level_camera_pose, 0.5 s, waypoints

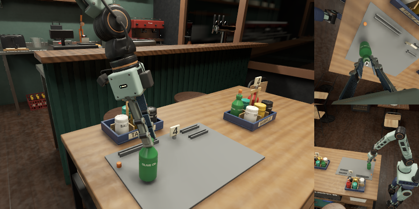R -17 266 439, 29 96 -5, 18 0 98, 26. Base. Camera 416, 1 37 93, 100 -2 0
R496566360529596495518500598026 B500500500

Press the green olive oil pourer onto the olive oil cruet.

R496564360529596495518500598014
